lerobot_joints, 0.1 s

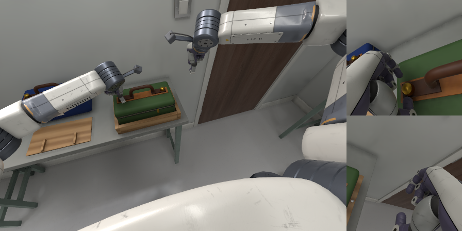R joints 115 50 -117 109 -115 68 -99, 591 -248 267, 0 0 -100, 96 -27 0, 23, tips 16 21 106, 17 73 108, 6 43 74, -10 41 66, -21 39 59. L joints 74 24 -83 90 39 -86 84, 634 76 150, 0 0 -100, -96 -29 0, 23, tips 17 -20 107, 17 -74 108, 7 -43 74, -10 -40 64, -22 -39 59. Torso joints 731. Base. Camera 120 -22 633, 56 -18 -81, -30 -95 0
{"right_j1.pos": 115.0, "right_j2.pos": 50.3, "right_j3.pos": -116.8, "right_j4.pos": 108.8, "right_j5.pos": -114.5, "right_j6.pos": 68.4, "right_j7.pos": -99.5, "right_grip.pos": 24, "right_thumb_x.pos": 16.2, "right_thumb_y.pos": 20.7, "right_thumb_z.pos": 106.2, "right_index_x.pos": 16.8, "right_index_y.pos": 73.4, "right_index_z.pos": 108.1, "right_middle_x.pos": 5.7, "right_middle_y.pos": 43.2, "right_middle_z.pos": 73.7, "right_ring_x.pos": -9.9, "right_ring_y.pos": 40.7, "right_ring_z.pos": 65.7, "right_little_x.pos": -20.9, "right_little_y.pos": 38.6, "right_little_z.pos": 59.3, "left_j1.pos": 74.4, "left_j2.pos": 23.6, "left_j3.pos": -83.2, "left_j4.pos": 90.1, "left_j5.pos": 38.8, "left_j6.pos": -85.8, "left_j7.pos": 83.8, "left_grip.pos": 24, "left_thumb_x.pos": 16.7, "left_thumb_y.pos": -20.3, "left_thumb_z.pos": 106.5, "left_index_x.pos": 16.9, "left_index_y.pos": -73.6, "left_index_z.pos": 107.9, "left_middle_x.pos": 6.6, "left_middle_y.pos": -43.2, "left_middle_z.pos": 73.7, "left_ring_x.pos": -9.7, "left_ring_y.pos": -39.5, "left_ring_z.pos": 64.4, "left_little_x.pos": -21.5, "left_little_y.pos": -39.5, "left_little_z.pos": 58.8, "t1.pos": 730.9, "forward.pos": 0.0, "left.pos": 0.0, "turn_left.pos": 0.0}

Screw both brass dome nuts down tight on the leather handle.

{"right_j1.pos": 115.0, "right_j2.pos": 50.3, "right_j3.pos": -116.8, "right_j4.pos": 108.9, "right_j5.pos": -114.6, "right_j6.pos": 68.4, "right_j7.pos": -99.4, "right_grip.pos": 24, "right_thumb_x.pos": 15.8, "right_thumb_y.pos": 20.9, "right_thumb_z.pos": 106.2, "right_index_x.pos": 16.7, "right_index_y.pos": 73.4, "right_index_z.pos": 108.1, "right_middle_x.pos": 5.7, "right_middle_y.pos": 43.2, "right_middle_z.pos": 73.8, "right_ring_x.pos": -9.9, "right_ring_y.pos": 40.9, "right_ring_z.pos": 66.1, "right_little_x.pos": -20.6, "right_little_y.pos": 38.6, "right_little_z.pos": 59.2, "left_j1.pos": 75.9, "left_j2.pos": 24.7, "left_j3.pos": -81.7, "left_j4.pos": 91.9, "left_j5.pos": 40.4, "left_j6.pos": -87.9, "left_j7.pos": 82.8, "left_grip.pos": 24, "left_thumb_x.pos": 16.2, "left_thumb_y.pos": -20.2, "left_thumb_z.pos": 106.6, "left_index_x.pos": 17.1, "left_index_y.pos": -73.7, "left_index_z.pos": 108.2, "left_middle_x.pos": 6.6, "left_middle_y.pos": -43.8, "left_middle_z.pos": 73.3, "left_ring_x.pos": -9.7, "left_ring_y.pos": -40.0, "left_ring_z.pos": 65.9, "left_little_x.pos": -21.3, "left_little_y.pos": -39.5, "left_little_z.pos": 59.0, "t1.pos": 731.0, "forward.pos": 0.0, "left.pos": -0.1, "turn_left.pos": 0.0}
